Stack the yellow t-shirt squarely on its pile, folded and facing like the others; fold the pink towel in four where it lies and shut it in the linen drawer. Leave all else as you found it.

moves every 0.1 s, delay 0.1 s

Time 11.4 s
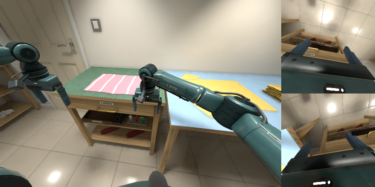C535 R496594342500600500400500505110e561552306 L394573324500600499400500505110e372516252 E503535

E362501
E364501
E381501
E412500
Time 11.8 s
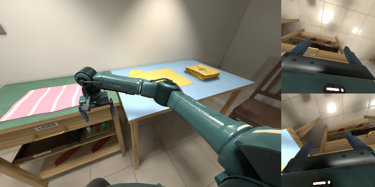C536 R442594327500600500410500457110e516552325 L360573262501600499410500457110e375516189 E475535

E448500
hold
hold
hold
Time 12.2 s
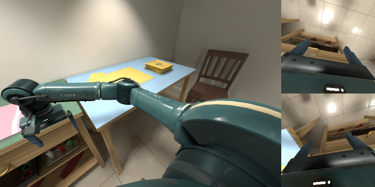C536 R415594305500600500427500432110e486552326 L356573219501600499427500432110e392516153 E457535

hold
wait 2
R500499500 L500499500
R500495500e500495500 L500495500e500495500
R500488500e500487500 L500487500e500487500
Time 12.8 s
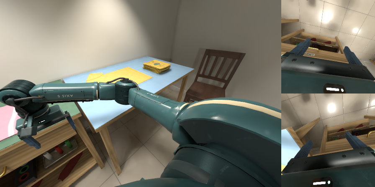C536 R414594305500600500427500432110e485552326 L356573218501600499427500431110e392516152 E457535

R500480500e500480500 L500480500e500480500
R500474500e500476500 L500475500e500477500
R500472500e499475500 L500472500e501476500
R500476500e500477500 L500476500e500477500
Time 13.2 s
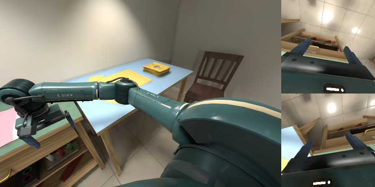C536 R414593305500600500427500432110e485551326 L356572218501600500427500431110e392515152 E457535

R500478500e500478500 L500477500e500478500
R500479500e500478500 L500480500e500478500
R500479500e500479500 L500479500e500478500
R500478500e500478500 L500478500e500478500
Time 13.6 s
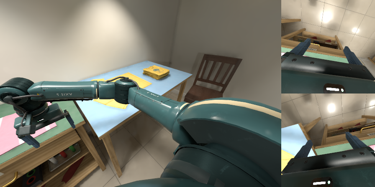C536 R414593305500600500427500432110e485552326 L356572218501600499427500431110e392516152 E457535

R500478500e500478500 L500478500e500478500
R500482500e500480500 L500483500e500480500
R500489500e501486500 L500489500e499485500
L500496500
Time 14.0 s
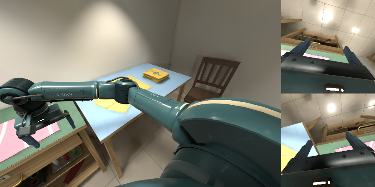C536 R414594305500600500427500432110e485552326 L356573218501600499427500431110e392515152 E457535

R500500500
hold
hold
hold
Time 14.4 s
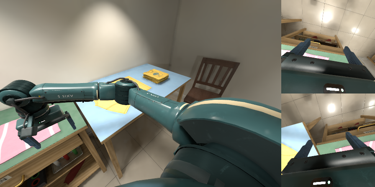C536 R414594305500600500427500432110e485552326 L356573218501600499427500431110e392516152 E457535

R507499504500504500497
R514499508500508500493
R519499512500512500500e518499515
R521498513500513500495e520493517
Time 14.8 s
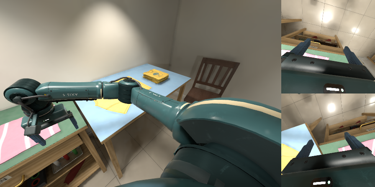C536 R419594307500600500421500439103e490552330 L356573218501600499427500431110e392516152 E457535

R523498514500514500500e522494517
R525498515500515500495
R527498516500517500500
R529499517500518499494e529498516
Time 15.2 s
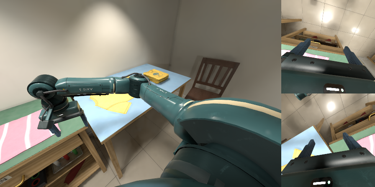C536 R428593313499600501411500455093e497551335 L356573218501600500427500431110e392516152 E457535

R530499518499518499500
R531497519500519500494
R532497519500520500500
R534498520500520500493
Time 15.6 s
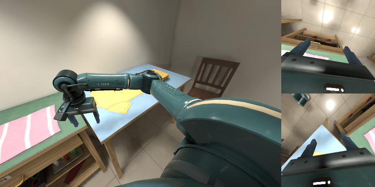C536 R442592322499600501401500485081e513551343 L356573218501600499427500431110e392516152 E457535

R534498520499520499500
R533498521500521499494
R533498520500521500500
R533498520500520500494
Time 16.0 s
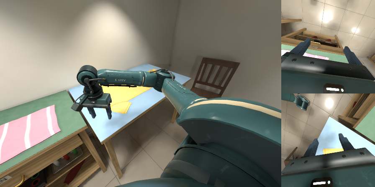C536 R454592329500600501401500511068e525551345 L356573218501600500427500431110e392516152 E457535

R533497520500520500500
R532498519500519499495
R531498519500519500500
R529498518500518500495
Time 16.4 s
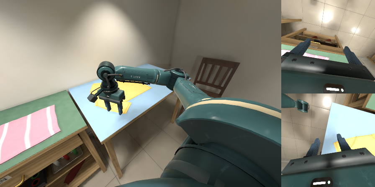C536 R468591337500600500408500539057e540551347 L356573218501600500427500431110e392516152 E457535

R528498517500517500500
R526498515499516499496
R524498514500515500500
R522499514500514500497
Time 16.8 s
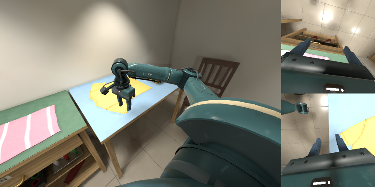C536 R479590344500600500420500560048e552550345 L356573218501600499427500431110e392516152 E457535

R519499512500512500500
R516499510500510500500
R510499506500506500500
hold
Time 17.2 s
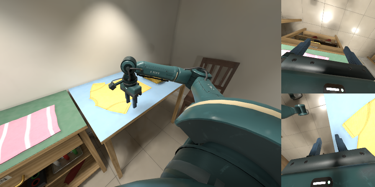C536 R487589349499600500431499573045e561548343 L356573218501600499427500431110e392516152 E457535

hold
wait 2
B500497500
B501494500
B501491500
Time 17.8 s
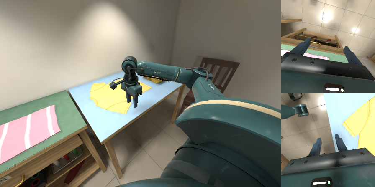C536 R487589349500600500432500573045e562548344 L356573218501600500427500431110e393516153 E457535

B502489500
B502486500
B502483499
B502480499
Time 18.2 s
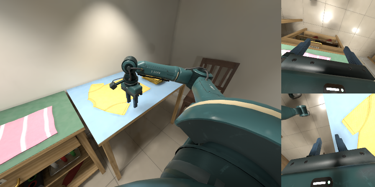C536 R487589349500600500432500573045e562548344 L356573218501600499427500431110e393516153 E457535

B503477499
B503475500
B503473500
B503471500
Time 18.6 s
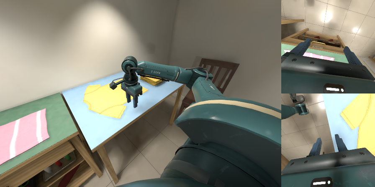C536 R487589349500600500431500573045e562548344 L356573218501600499427500431110e393516153 E457535

B504468499
B505466499
B505465499
B504464499
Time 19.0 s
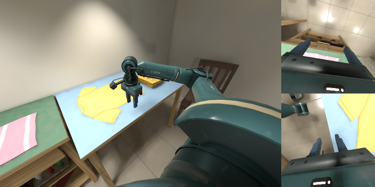C536 R487589349499600500431500573045e561548343 L356573218501600499427500431110e392516152 E457535

B504463499
B505461499
B505459499
B505459499
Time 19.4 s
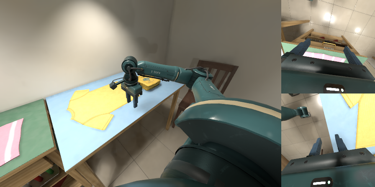C536 R487589349499600500431500573045e561548343 L356573218501600500427500431110e392516153 E457535

B505459500
B505459500
B505459499
B505459499
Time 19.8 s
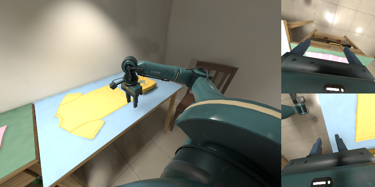C536 R487589349499600500432500573045e563548345 L356573218501600499427500431110e393516154 E457535

B505459499
B505460499
B505460499
B505461499
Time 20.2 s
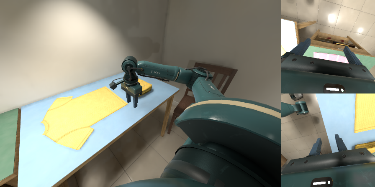C536 R487589349499600500432500573045e561548343 L356573218501600499427500431110e392516152 E457535

B505462499
B505464499
B504466500
B504468500
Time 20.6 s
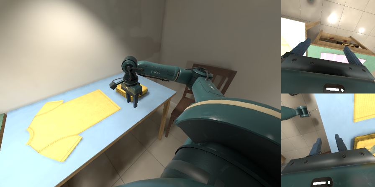C536 R487589349499600500432500573045e561548343 L356573218501600499427500431110e392516152 E457535

B504470499
B504471499
B503474499
B503476500
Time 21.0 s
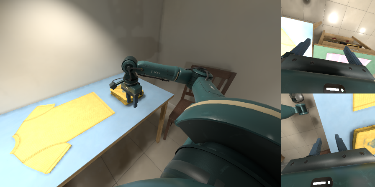C536 R487589349499600500432500573045e561548343 L356573218501600499427500431110e392516152 E457535

B502479500
B502481500
B502484499
B502487499
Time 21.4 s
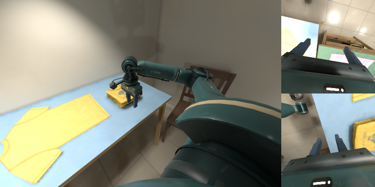C536 R487589349499600500432500573045e561548343 L356573218501600499427500431110e392516152 E457535

B501490500
B501493500
B501495500
hold
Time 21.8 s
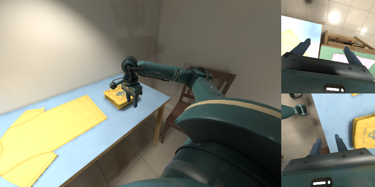C536 R487589349499600500431500573045e561548343 L356573218501600499427500431110e392516152 E457535

hold
hold
E504501
E523503
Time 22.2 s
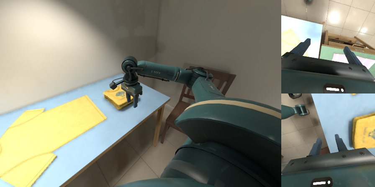C536 R487589349499600500432500573045e561548343 L356573218501600499427500431110e392516152 E457535

E554507
E589512
E615516
E625517
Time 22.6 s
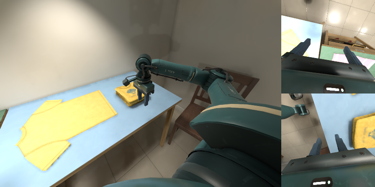C537 R516589349499600500450500587045e587548326 L358573251501600499413500450110e378515179 E470537

E616516
E590512
hold
hold
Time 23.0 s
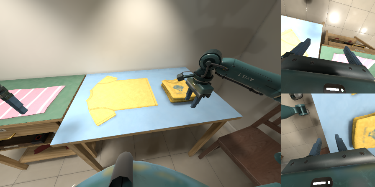C541 R565587332500600500491500600045e620546282 L381571309500600499400500490110e369514235 E495541

hold
hold
hold
hold
hold
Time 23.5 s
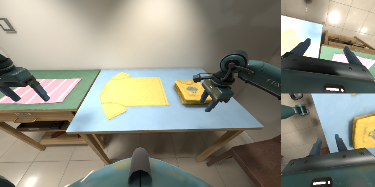C542 R574587326500600500499500600045e624546271 L389571319500600499400500499110e370513246 E500541

R494501506 L510505503500505500496
R489501512 L520510505500509500491
R485502516 L527513507500512500500
R484503516500500500497 L528513508500514500495
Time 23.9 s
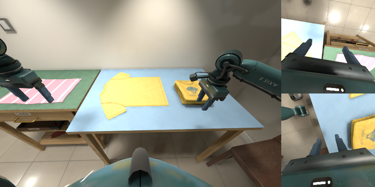C542 R571587329500600500499500600045e622547274 L394574320500600499400500507101e371512249 E500541

R483503517500500500497 L530514508500515500500
R483504518 L531516508500516500493
R483506519 L532517509501517499500
R482507519 L532518509501517499494
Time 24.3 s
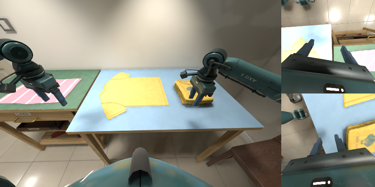C542 R563589337500600500499500600042e615548284 L408581324500600499405500533089e377507259 E500541

R482508519 L532518509500518500500
R483508519501499500497 L532518509500519500493
R484510519500499500497 L531519509500519500500
R484511518 L530520509501519499493
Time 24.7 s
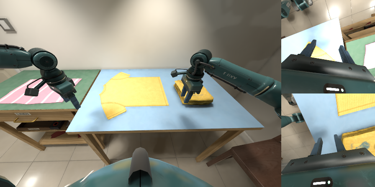C541 R556593345500600500499500600039e607550291 L421589328499600499418500557076e383505270 E500541

R485512518 L529520509501520499500
R486512518 L528519508500520500493
R487513517 L527519508500520500500
R488514516501500500497 L526520508500520500493
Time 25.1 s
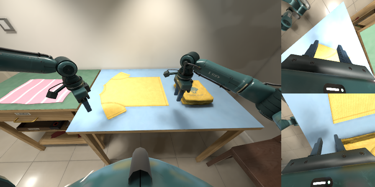C541 R551597352500600500499500600039e601551295 L432596331499600499434500575062e389506278 E500541

R490514515 L524520508501520500500
R491513515 L523519508501520499493
R493514514 L521519507500519499500
R494515513 L519519507500518500496
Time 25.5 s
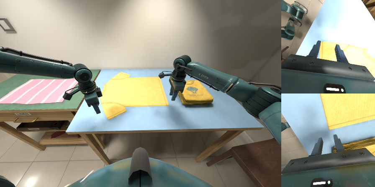C542 R546604358500600500499500600036e593554300 L443605335500600500462500592047e397511289 E500541

R495516512 L517519506501517500500
R495516511500500500500 L515516505501514500497
R495517510 L509510503500509500500
R497517509 L503504502500504500500
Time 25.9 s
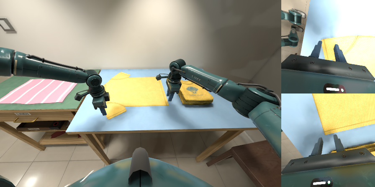C542 R544610363500600500498500600036e589555302 L449611337500600500480500598040e402514294 E500541

R499511505 L500501500
hold
L500500500
hold
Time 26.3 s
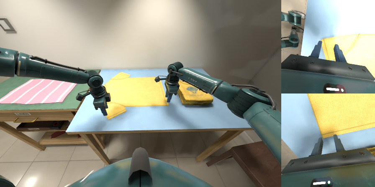C541 R544614364500600500498500600036e586557303 L449612337500600500482500598040e402515295 E500541

L499499500500500500495
L495493498
L489486497
L485480497
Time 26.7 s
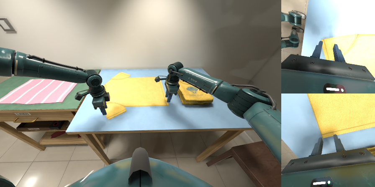C542 R544614364500600500498500600036e587557302 L448610336500600500482500598035e402514294 E500541

L483478497
L484479497
L486482497
L493490498
